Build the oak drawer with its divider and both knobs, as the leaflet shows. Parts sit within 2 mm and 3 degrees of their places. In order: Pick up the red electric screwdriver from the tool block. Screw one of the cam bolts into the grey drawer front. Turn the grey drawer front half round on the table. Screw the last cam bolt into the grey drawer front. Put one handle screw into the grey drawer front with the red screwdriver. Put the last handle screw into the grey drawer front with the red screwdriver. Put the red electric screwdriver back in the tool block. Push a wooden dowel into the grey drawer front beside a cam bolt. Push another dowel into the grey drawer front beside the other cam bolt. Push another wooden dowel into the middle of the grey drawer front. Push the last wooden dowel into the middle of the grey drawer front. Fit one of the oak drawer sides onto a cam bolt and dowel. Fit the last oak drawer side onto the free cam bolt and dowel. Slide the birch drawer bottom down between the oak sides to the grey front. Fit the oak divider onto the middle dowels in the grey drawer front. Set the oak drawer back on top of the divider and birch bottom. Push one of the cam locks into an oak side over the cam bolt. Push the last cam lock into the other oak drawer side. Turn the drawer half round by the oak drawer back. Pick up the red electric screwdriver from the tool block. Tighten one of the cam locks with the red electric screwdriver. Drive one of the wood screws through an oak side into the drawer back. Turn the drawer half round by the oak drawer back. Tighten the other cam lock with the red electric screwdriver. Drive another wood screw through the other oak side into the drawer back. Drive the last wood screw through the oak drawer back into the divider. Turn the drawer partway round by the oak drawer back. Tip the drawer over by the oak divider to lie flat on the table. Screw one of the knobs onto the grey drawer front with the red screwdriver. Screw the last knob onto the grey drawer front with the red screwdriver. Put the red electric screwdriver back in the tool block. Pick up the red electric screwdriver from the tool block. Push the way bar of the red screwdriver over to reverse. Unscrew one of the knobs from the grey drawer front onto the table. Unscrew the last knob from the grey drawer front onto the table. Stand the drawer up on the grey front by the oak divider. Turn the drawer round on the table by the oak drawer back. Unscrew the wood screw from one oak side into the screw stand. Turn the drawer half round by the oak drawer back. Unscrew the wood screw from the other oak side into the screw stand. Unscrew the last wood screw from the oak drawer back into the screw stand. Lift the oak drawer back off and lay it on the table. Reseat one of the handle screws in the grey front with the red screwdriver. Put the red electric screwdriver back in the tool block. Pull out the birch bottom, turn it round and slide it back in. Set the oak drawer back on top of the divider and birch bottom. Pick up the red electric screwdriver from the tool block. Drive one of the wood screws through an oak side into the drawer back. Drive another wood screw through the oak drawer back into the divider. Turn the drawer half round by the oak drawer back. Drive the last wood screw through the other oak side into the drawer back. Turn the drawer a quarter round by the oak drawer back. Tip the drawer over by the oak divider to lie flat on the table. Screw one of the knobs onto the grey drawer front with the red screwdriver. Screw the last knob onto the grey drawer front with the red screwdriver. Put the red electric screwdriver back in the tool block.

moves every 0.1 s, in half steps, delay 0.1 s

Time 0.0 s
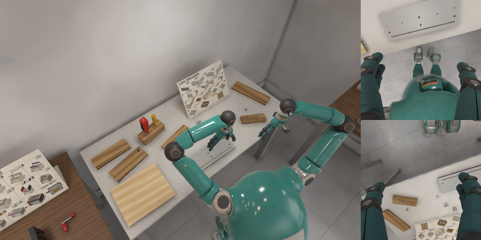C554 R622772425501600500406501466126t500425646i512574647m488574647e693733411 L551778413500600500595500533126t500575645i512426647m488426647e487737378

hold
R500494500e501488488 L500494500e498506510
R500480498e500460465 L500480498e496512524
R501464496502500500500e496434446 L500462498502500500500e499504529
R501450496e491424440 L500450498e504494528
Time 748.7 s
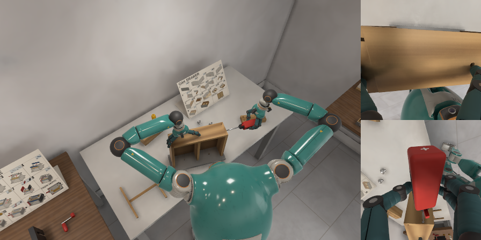C554 R598784451476597495532503405034t500479641i512531648m488531648e668723406 L499786424517598505595483524126t500593634i512407634m488407634e424732382

Lm500516509
hold
L512504503i500517510m500517510
Li500517510
R481498493 Lt500497502i500518510m500517510
R491498496 Lm500518510
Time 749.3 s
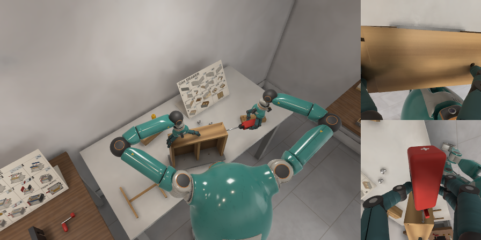C554 R598784451476597495532504405034t500479641i512531648m488531648e668723406 L498786424516599505596483524126t500592634i512407634m488407634e424732382

R502498499 Li500518510
R523498505 Li500518510m500518510
R541500510
R542502512 Lt500498502i500513506
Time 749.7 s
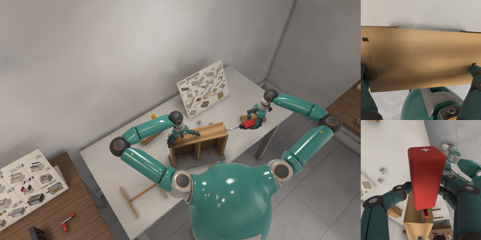C554 R599783451475597494533503406034t500479642i512530648m488531648e669724405 L498786424516599505595483524126t500592634i512411636m488411636e424732383

R533500510 Li500507504m500507504
R518498504 Lt500498502i500503502m500504502
Li500499500m500501500
Li500498499m500498499
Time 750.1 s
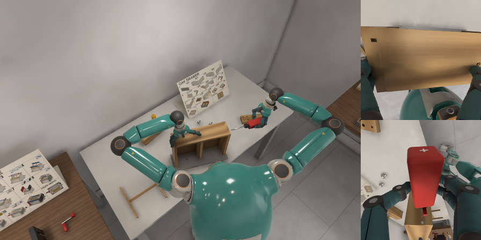C554 R607783453475596493532502405034t500478642i512530648m488530648e672725402 L500786424517598506595482524126t500592634i512420642m488420642e425732384

Li500496498m500496498
Li500495497m500494497
Li500494496m500494496
Li500494496m500494496
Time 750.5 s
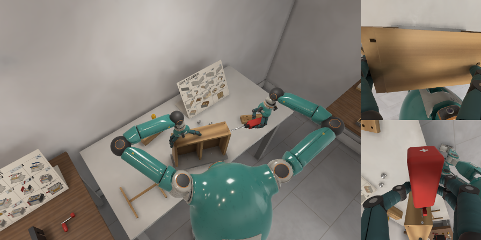C554 R607784453475597493532502405034t500478642i512530648m488530648e672725402 L500786424518598506595482524126t500592635i512415639m488415639e425732383

Li500495497m500495497
Lt500497502
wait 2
R500488498 L496494499
R500474498 L494484499
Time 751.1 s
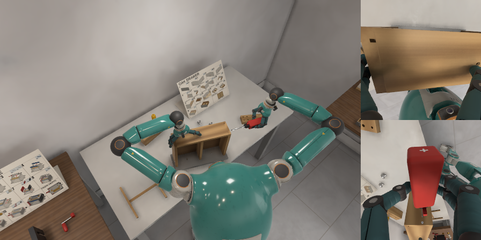C554 R607783453475597493532502405034t500478642i512530648m488530648e671725402 L500786424518598506595481524126t500592635i512410636m488410636e425732383

R500456500 L490462498t500498501
R500446502 L484444498t500501499
R500452500 L467440502504500499500t500502498
R498466500 L449446507509498498500
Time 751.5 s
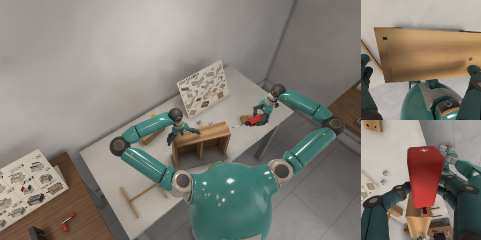C554 R607777453475597493532502405034t500478642i512530648m488530648e671724402 L498780424517598505595482524126t500589636i512410636m488410636e424730381

R498482500 L425462513513498497500
L405478519517498496500
L398490523520496494500
L396492523520496492500
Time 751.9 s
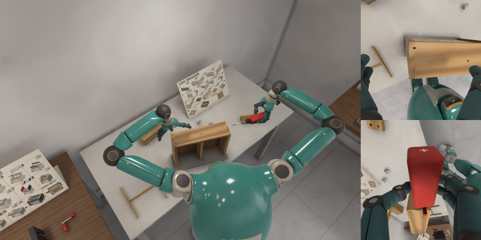C554 R607771453475597493532502405034t500478642i512530648m488530648e670723402 L486770426519597513595478523126t500591634i512410636m488410636e419730367

L400492522520498494500
L409492522517498496500
L435494516513498497500
L461498509509498498500
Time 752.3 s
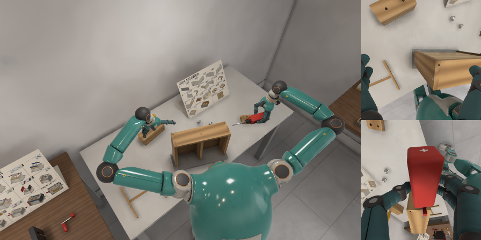C554 R607771453475596493532502405034t500478642i512530648m488530648e671723402 L462768432524593529593469521126t500592634i512410636m488410636e416732350

L483500504
hold
L500500500
hold
